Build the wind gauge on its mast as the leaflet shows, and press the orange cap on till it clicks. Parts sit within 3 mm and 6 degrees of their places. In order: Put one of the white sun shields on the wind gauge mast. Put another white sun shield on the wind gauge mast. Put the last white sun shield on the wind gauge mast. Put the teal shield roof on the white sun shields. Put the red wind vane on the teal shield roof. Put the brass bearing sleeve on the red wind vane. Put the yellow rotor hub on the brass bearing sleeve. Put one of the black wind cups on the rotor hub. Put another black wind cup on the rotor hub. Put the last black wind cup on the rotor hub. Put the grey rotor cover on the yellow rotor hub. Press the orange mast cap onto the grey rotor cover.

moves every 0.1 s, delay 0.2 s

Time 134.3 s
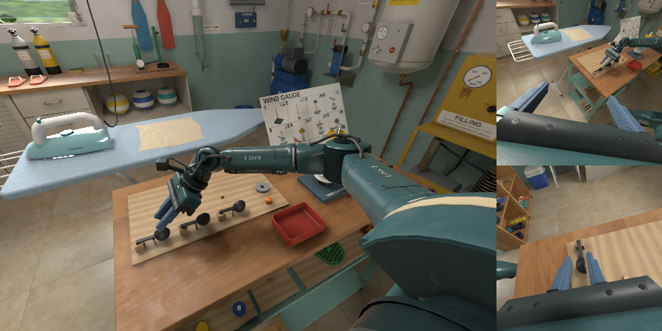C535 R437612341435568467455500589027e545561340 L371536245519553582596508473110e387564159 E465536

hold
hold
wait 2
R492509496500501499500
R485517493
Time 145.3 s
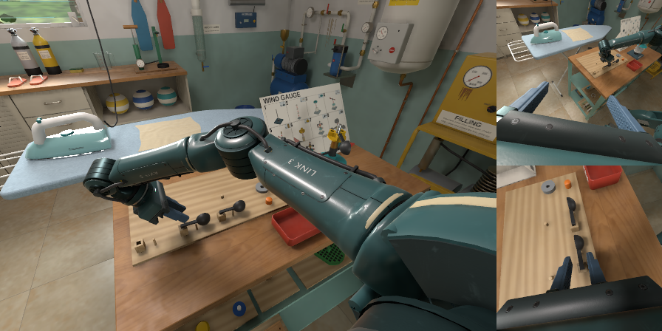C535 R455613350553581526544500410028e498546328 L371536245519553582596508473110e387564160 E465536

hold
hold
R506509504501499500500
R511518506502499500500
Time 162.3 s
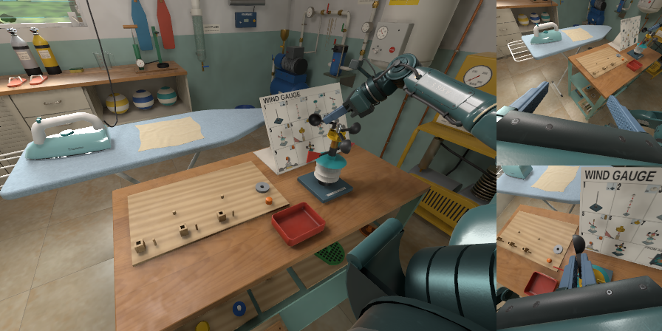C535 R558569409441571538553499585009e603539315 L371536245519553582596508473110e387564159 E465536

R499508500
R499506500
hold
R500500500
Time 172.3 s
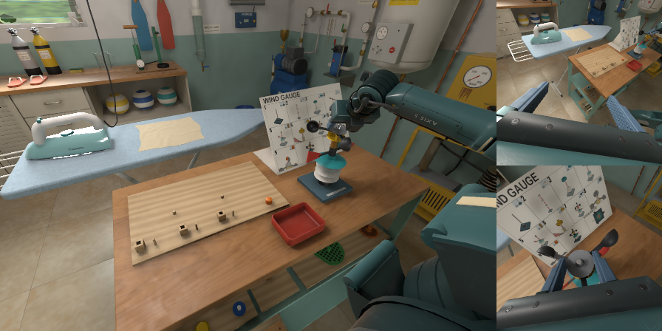C535 R568573406501572569600501497049e610543306 L371536245519553583596508473110e387564160 E465536

hold
hold
hold
hold
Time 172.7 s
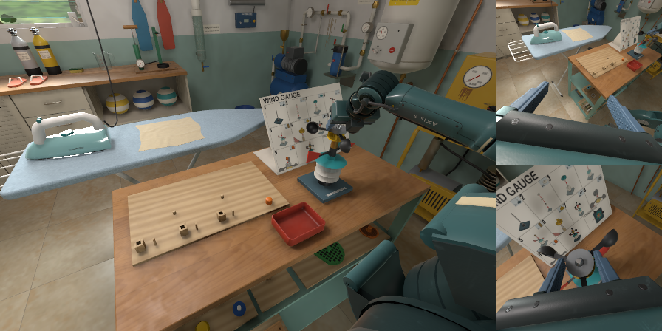C535 R568574405501573569600501497067e609543306 L371536245519553582596508473110e387564159 E465536

R500499500
hold
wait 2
R500492489
R497484477500500500497
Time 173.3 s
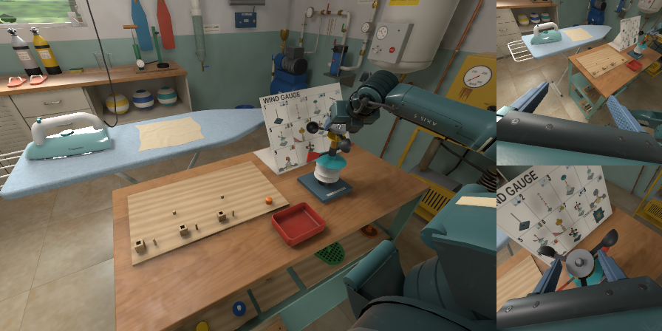C535 R568574405501573569600501497068e609543306 L371536245519553583596508473110e387564160 E465536

R487480469500497500500e507509486
R475484468500493500496
R462497470500490500500
R455510474499488499495
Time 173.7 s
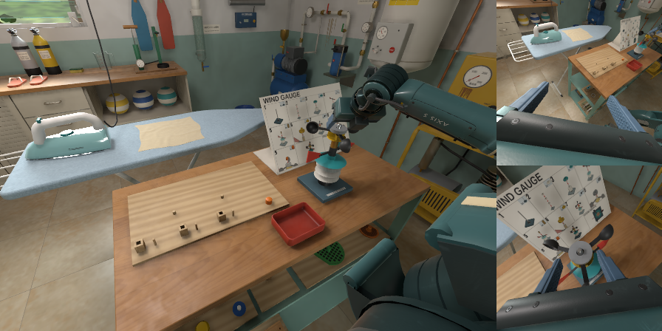C535 R564567396499572569600501500061e612545301 L371536245519553583596508473110e387564160 E465536

R454521477499487500500
R456528479500487500496
R460534480500487500500
R462537482500487500495
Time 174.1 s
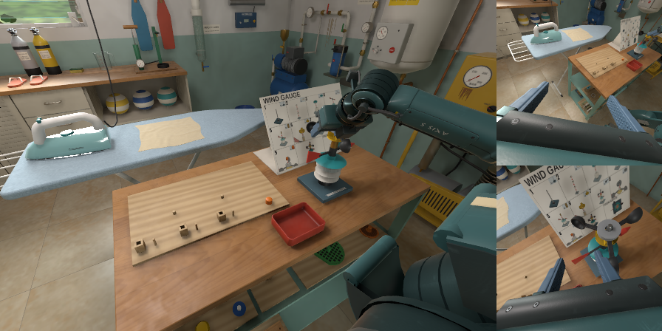C535 R544574384487573567598501519052e612544302 L371536245519553582596508473110e387564160 E465536

R466540483499487500500
R468542484500487500496
R470544485500487500500
R472546488500488500497
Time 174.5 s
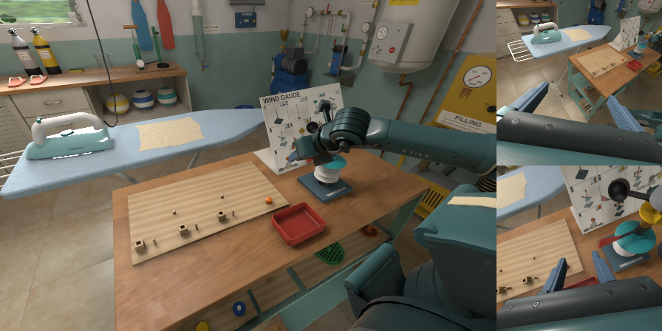C535 R531588377476573564594500534043e609543305 L371536245519553582596508473110e387564160 E465536

R476547495500490500500
R480547503500492500500
R485540508
R490530509500498500500
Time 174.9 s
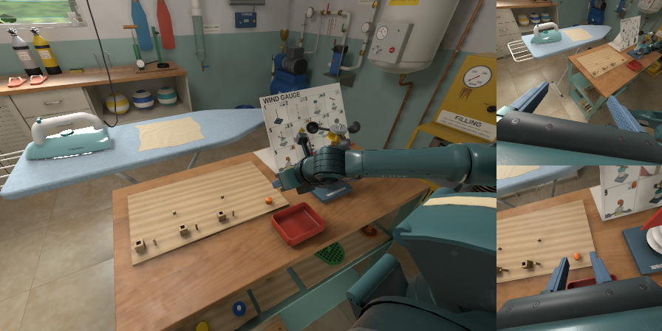C535 R520608374467573560587500549040e603543314 L371536245519553582596508473110e387564160 E465536

R495516506
hold
hold
hold
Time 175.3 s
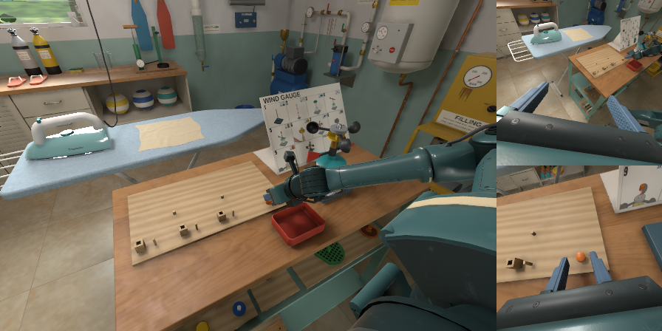C535 R516618376465573558586500551040e598544320 L371536245519553582596508473110e387564160 E465536

hold
hold
R501499501
hold
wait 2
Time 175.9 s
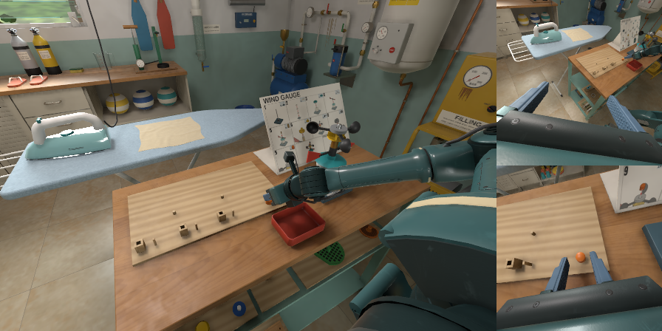C535 R517618377465573559586500551040e599544319 L371536245519553583596508473110e387564160 E465536

R496507506e493498509
R493514511
R493516511
R496515506
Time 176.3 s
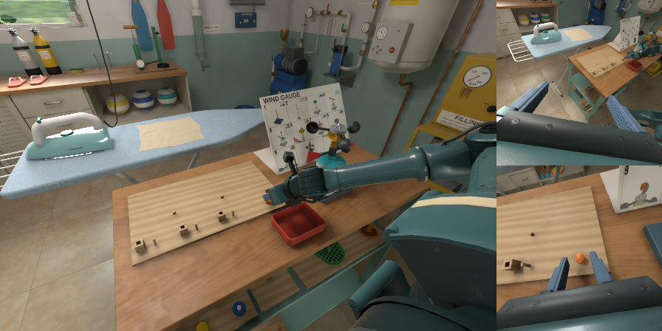C535 R515620379465573559586500551040e596543322 L371536245519553583596508473110e387564160 E465536

R498512503
R499510501
R500506501
hold
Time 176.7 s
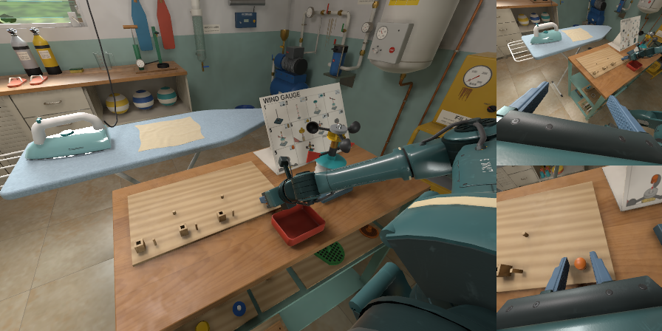C535 R514627381465573558586500551040e592545325 L371536245519553582596508473110e387564160 E465536

R500500500
R500500499500500500460
hold
hold
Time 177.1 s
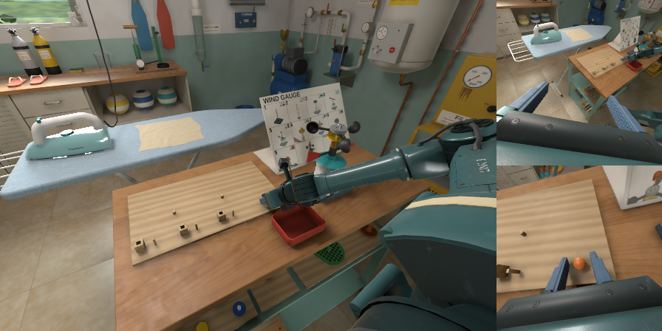C535 R514627381465573558586500551037e592545325 L371536245519553582596508473110e387564160 E465536

hold
hold
hold
hold
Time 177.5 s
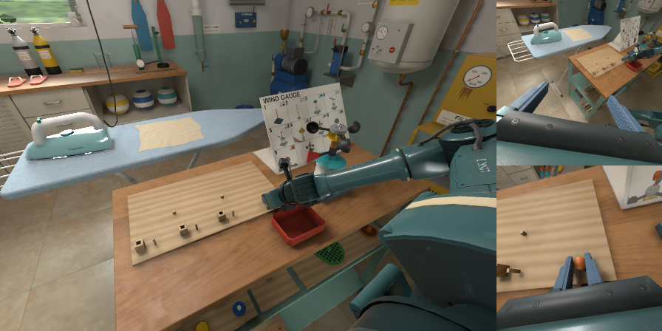C535 R514627381465573559586500551021e592545325 L371536245519553583596508473110e387564160 E465536

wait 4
R500501500
hold
hold
R500488500
R502473500500501500500
R506459502500503500500
R511453504500504500500
R518453507500506500500
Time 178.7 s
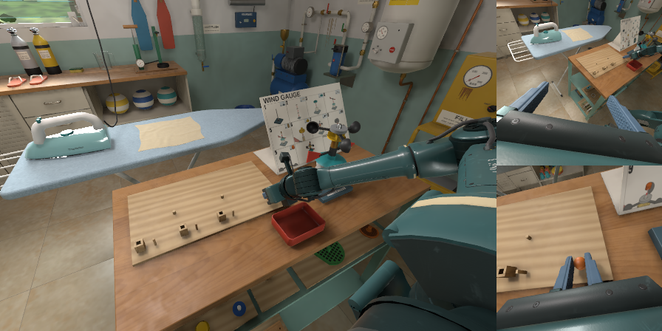C535 R516614381467573560587500549021e596543322 L371536245519553583596508473110e387564160 E465536

R525455509500508500500
R528456510500509501500
R530457511500509501500
R531458511500509500500
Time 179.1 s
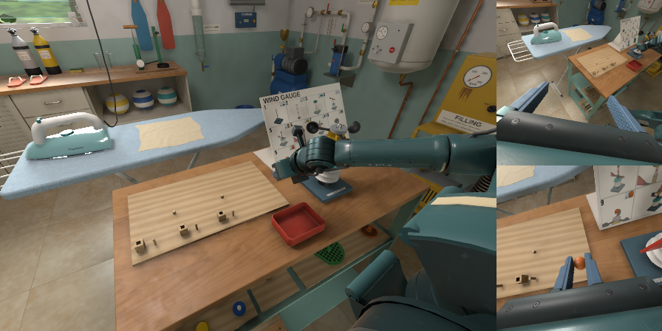C535 R526595385473573563592501539021e604542313 L371536245519553583596508473110e387564160 E465536

R532459511500509500500
R533460512500509500500
R534461513500509500500
R536463513500509500500
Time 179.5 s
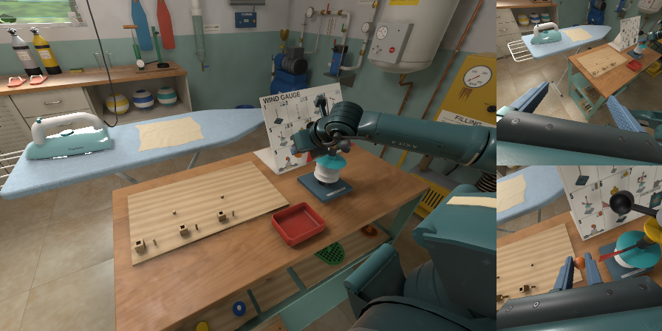C535 R540578390481573566596501527021e609543307 L371536245519553583596508473110e387564160 E465536

R536465513500508500500
R532471511500507500500
R525478509500506500500
R515489505
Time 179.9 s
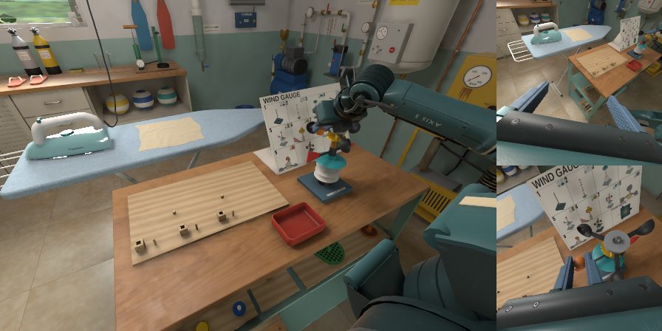C535 R552566394487573568598501517021e610543304 L371536245519553583596508473110e387564160 E465536

R505496502
hold
hold
R510501509
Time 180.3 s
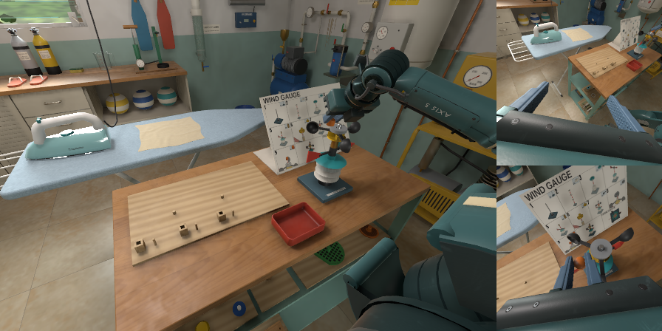C535 R556563396489573568599501514021e610543304 L371536245519553583596508473110e387564160 E465536

R520501518
R526502522
R524503521
R517506514500501500500e498503501
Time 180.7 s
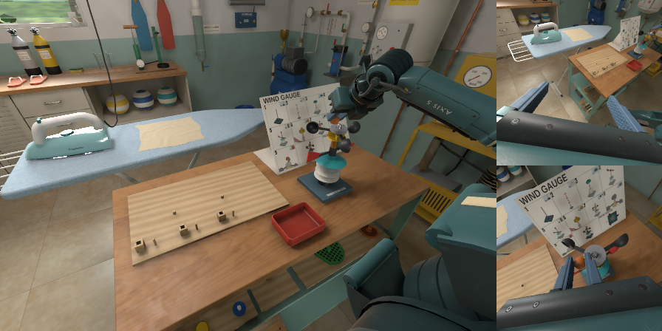C535 R564563403489573568599501514021e610543304 L371536245519553582596508473110e387564159 E465536

R508509506
R502511502
R501512500
hold
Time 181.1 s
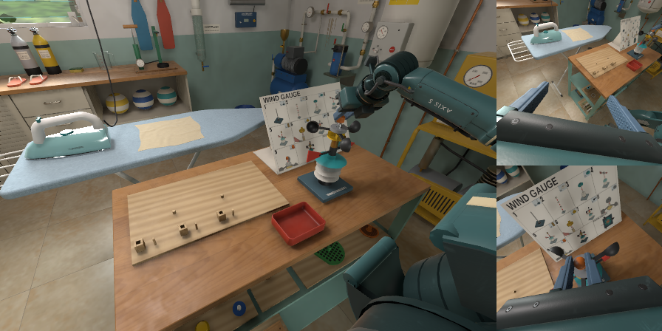C535 R567566406490573568599501514021e610543305 L371536245519553582596508473110e387564160 E465536

R500503500
hold
R499500500
R499501500
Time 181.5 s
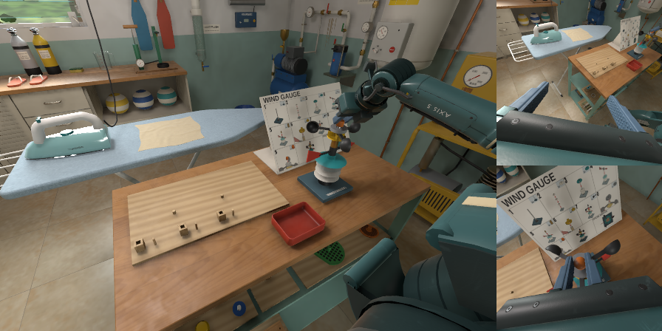C535 R568568406490573568599501514021e610543304 L371536245519553583596508473110e387564160 E465536

R499503500
R500507500
R500509500
R500511500
R500512501
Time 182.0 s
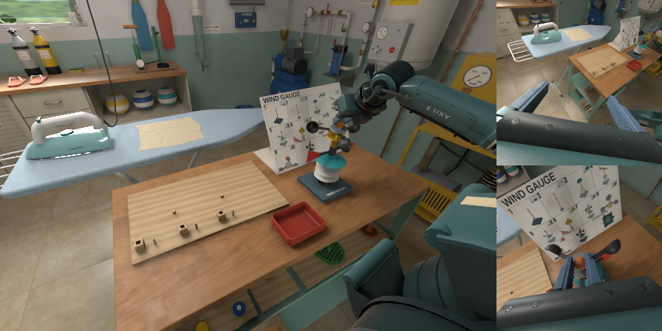C535 R567568406490572569599501514021e611543304 L371536245519553583596508473110e387564160 E465536

hold
hold
R499505501
R499499501
R499498501
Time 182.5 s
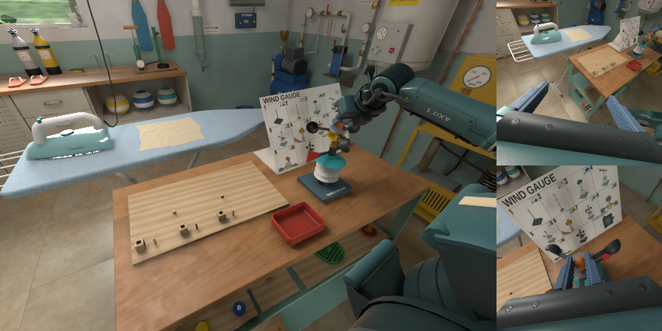C535 R568569406490571570599501514021e611543304 L371536245519553583596508473110e387564160 E465536

hold
hold
R499498501501500500519
hold
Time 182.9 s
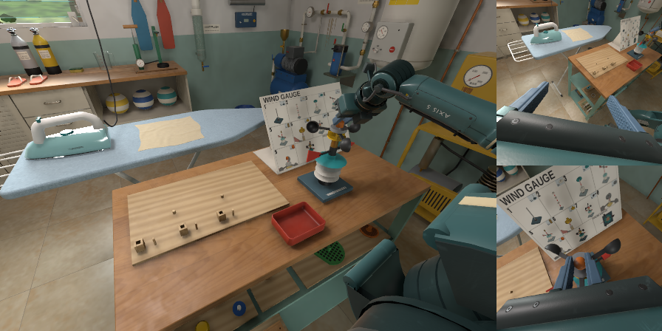C535 R567569406490573568599501514021e610543304 L370535245519553582596508473110e387564160 E465536

hold
hold
hold
hold
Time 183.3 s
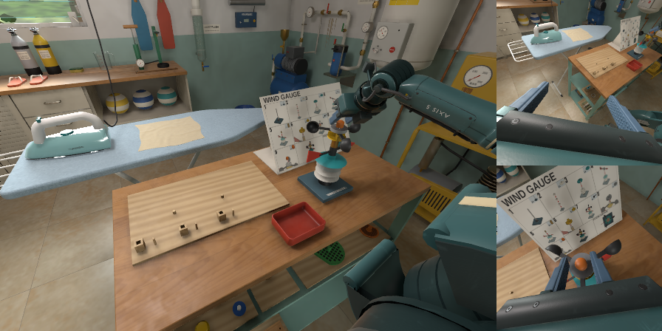C535 R567568406490572568599501514040e610543304 L371536245519553583596508473110e387564160 E465536

R502486491
R503472481
R504462472
R504460467e504509490
R504465468e504508491
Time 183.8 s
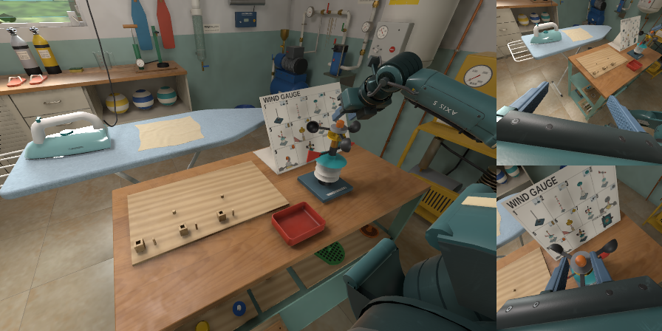C535 R568561401490572568599501514040e612544301 L371536245519553583596508473110e387564160 E465536

R504473474e503505493
R503486485499500500500
hold
hold
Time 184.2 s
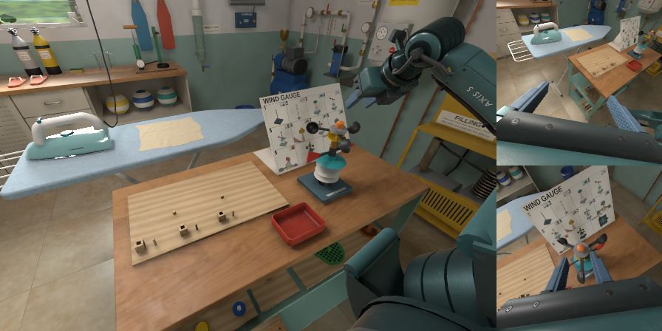C535 R570547388490572568599501514040e613547298 L371536245519553583596508473110e387564160 E465536

hold
hold
hold
hold
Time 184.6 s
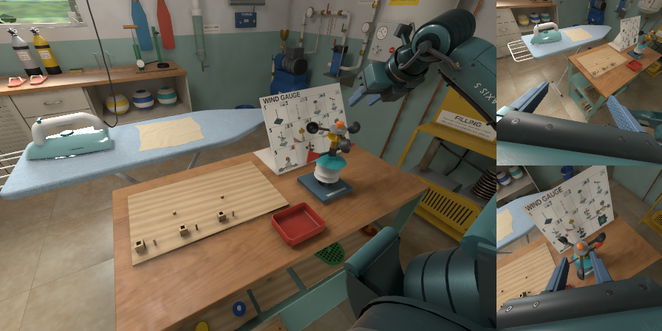C535 R570547388490572568599501514040e613547298 L371536245519553583596508473110e387564160 E465536

hold
hold
hold
hold
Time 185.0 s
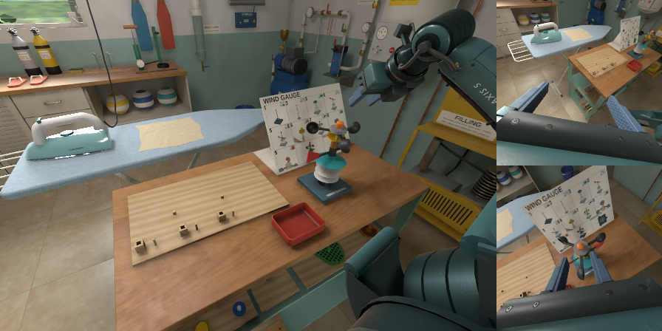C535 R570547388490573568599501514040e613547298 L371536245519553583596508473110e387564160 E465536

hold
hold
hold
hold
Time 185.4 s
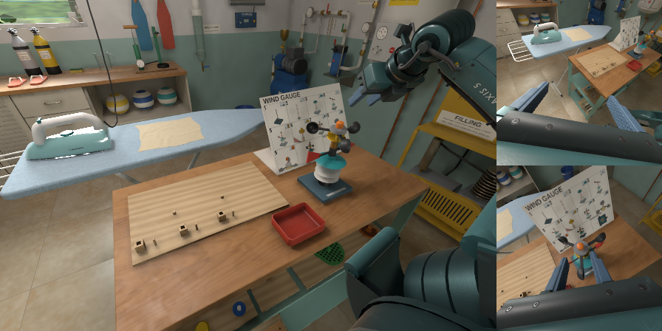C535 R570547388490573568599501514040e613547298 L371536245519553582596508473110e387564160 E465536

done
